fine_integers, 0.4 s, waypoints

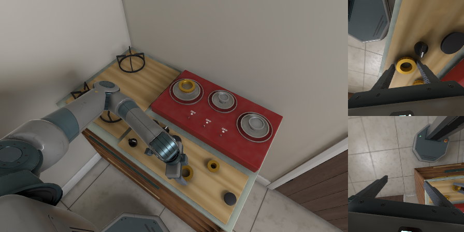R 360 -357 296, -1 0 -100, 0 100 0, 128. L 452 99 28, 21 -21 -95, 70 71 0, 78. Base. Camera 256 -64 827, 36 43 -83, 77 -64 0
36042,-35688,29629,15,-31357,5,12800,45193,9890,2826,10800,26416,-1670,7811,0,0,0

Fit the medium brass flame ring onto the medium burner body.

36041,-35679,29629,16,-31355,-3,12800,45207,9876,2769,10884,26338,-1687,5411,4,0,5
